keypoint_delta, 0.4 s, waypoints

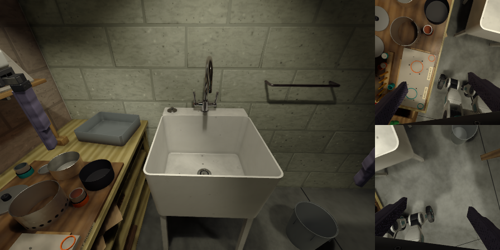R 445 289 195, 0 100 0, 87 0 -50, 128. L -335 194 219, 0 100 0, 94 0 35, 128. Base. Head 5 32. Camera 1351, 0 54 84, 100 0 0

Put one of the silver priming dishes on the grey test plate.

R500500499499499500500499501 L498499498502500501502502501 B583497476
